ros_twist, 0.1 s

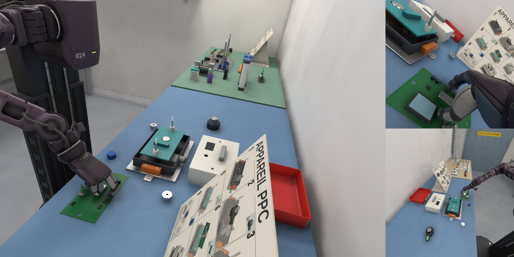R 452 -314 878, -1 3 -100, 99 16 -1, 42, tips 12 12 105, 20 66 106, 6 66 105, -8 34 55, -18 33 49. Base. Camera 817 -650 1358, -31 81 -50, 90 42 11

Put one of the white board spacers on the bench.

twist: {linear: {x: 0.011, y: 0.032, z: 0.077}, angular: {x: 0.00, y: 0.00, z: 0.00}}
gripper: {position: 0.042}
thumb: {thumb_x: 0.000, thumb_y: 0.000, thumb_z: 0.000}
index: {index_x: 0.000, index_y: 0.000, index_z: 0.000}
middle: {middle_x: 0.000, middle_y: 0.000, middle_z: 0.000}
ring: {ring_x: 0.000, ring_y: 0.000, ring_z: 0.000}
little: {little_x: 0.000, little_y: 0.000, little_z: 0.000}
cmd_vel: {linear: {x: 0.000, y: 0.000}, angular: {z: 0.00}}
